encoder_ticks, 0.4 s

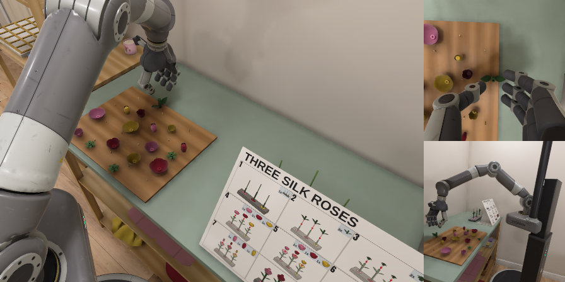R joints -39 49 19 75 -23 59 15, 473 570 116, -3 20 -98, 91 40 5, 33, tips 0 -29 175, 30 27 178, 0 27 178, -30 27 178. Torso joints 766. Camera 268 -271 764, 31 60 -74, 91 -42 3
1599,2606,2259,2896,1790,2718,2220,33,0,-29,175,30,27,178,0,27,178,-30,27,178,766

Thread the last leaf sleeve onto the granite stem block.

1599,2612,2258,2899,1792,2707,2223,34,0,-30,176,30,28,178,0,28,178,-30,28,178,766
